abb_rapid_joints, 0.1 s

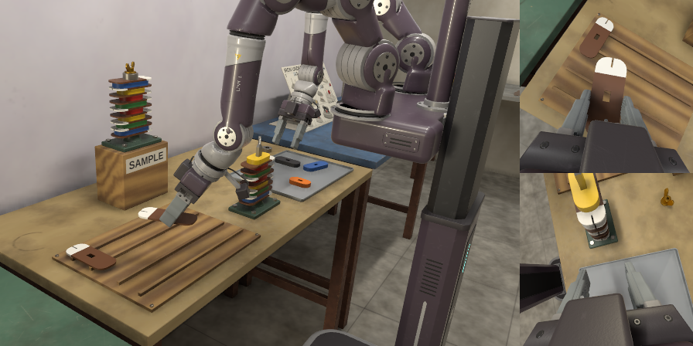R joints -9 42 16 123 -77 -30 1, 356 -31 942, 3 50 -86, 100 -8 -1, 57. L joints 61 32 46 97 -46 -28 7, 324 501 911, 50 19 -84, 34 -94 -1, 49. Torso joints 809. Base. Camera -276 1169 1347, 48 -80 -35, -84 -53 7
T_ROB_R: MoveAbsJ [-8.7,41.8,15.7,122.8,-77.4,-30.3,0.6], vmax, fine, tool0;
T_ROB_R: g_MoveTo 56.7;
T_ROB_L: MoveAbsJ [60.7,31.9,45.8,96.7,-46.3,-28.4,6.7], vmax, fine, tool0;
T_ROB_L: g_MoveTo 48.8;
Set_torso [808.6];
Set_base [0.0,0.0,0.0];

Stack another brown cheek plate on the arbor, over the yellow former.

T_ROB_R: MoveAbsJ [1.3,43.6,18.4,121.6,-78.6,-30.3,-6.6], vmax, fine, tool0;
T_ROB_L: MoveAbsJ [51.9,18.8,53.1,104.6,-25.1,-29.1,2.7], vmax, fine, tool0;
T_ROB_L: g_MoveTo 38.8;
